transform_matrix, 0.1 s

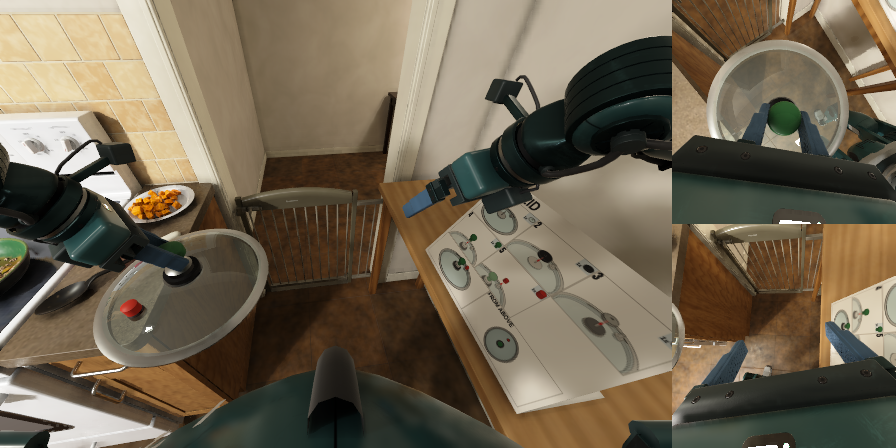R 410 -169 1210, 53 22 -82, 37 -93 -1, 110. L 347 256 1154, 33 -27 -90, -65 -76 0, 40. Base. Head 0 42. Camera 112 1 1430, 74 0 -67, 0 -100 0
right matrix: 0.767 0.369 0.525 0.410 0.299 -0.930 0.216 -0.169 0.568 -0.009 -0.823 1.210; gripper: 0.110
left matrix: 0.690 -0.645 0.328 0.347 -0.585 -0.764 -0.272 0.256 0.426 -0.004 -0.905 1.154; gripper: 0.040
base: 0.000 0.000 0.000
head: -0.001 0.734

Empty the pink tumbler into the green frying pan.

right matrix: 0.767 0.369 0.525 0.411 0.298 -0.929 0.217 -0.169 0.568 -0.010 -0.823 1.210
left matrix: 0.690 -0.645 0.328 0.348 -0.585 -0.764 -0.272 0.256 0.426 -0.004 -0.905 1.155; gripper: 0.030
base: -0.033 -0.013 0.070
